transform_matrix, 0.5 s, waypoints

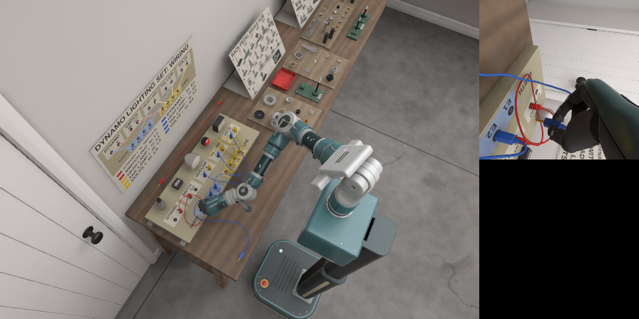R 526 67 85, 83 -2 -55, 7 100 6, 1, tips 16 34 124, 16 56 125, 7 45 63, -10 43 56, -22 42 51. Base. Camera 161 444 1482, 21 -41 -89, -87 -49 2
matrix: -0.548 0.070 0.834 0.526 0.091 0.996 -0.024 0.067 -0.832 0.063 -0.552 0.085; gripper: 0.001; thumb: 0.016 0.034 0.124; index: 0.016 0.056 0.125; middle: 0.007 0.045 0.063; ring: -0.010 0.043 0.056; little: -0.022 0.042 0.051
base: 0.000 0.000 0.000

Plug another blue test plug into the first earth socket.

matrix: -0.560 0.163 0.812 0.528 0.124 0.986 -0.113 0.073 -0.819 0.037 -0.573 0.057; gripper: 0.000; thumb: 0.018 0.042 0.122; index: 0.018 0.049 0.123; middle: 0.006 0.045 0.064
